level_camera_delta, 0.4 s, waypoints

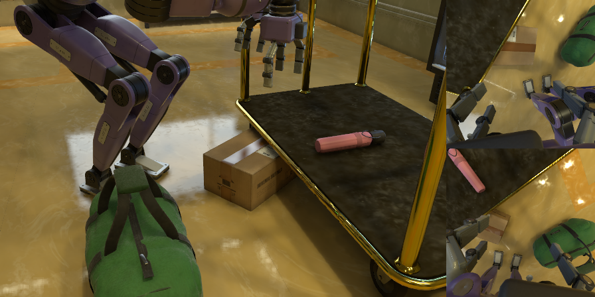R 142 366 1066, 0 100 0, -48 0 -88, 128. L 71 391 1433, -19 97 -16, -40 -22 -89, 128. Camera 878, 0 47 88, 100 1 0

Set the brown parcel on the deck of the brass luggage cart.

R500500500 L492520459494485527500
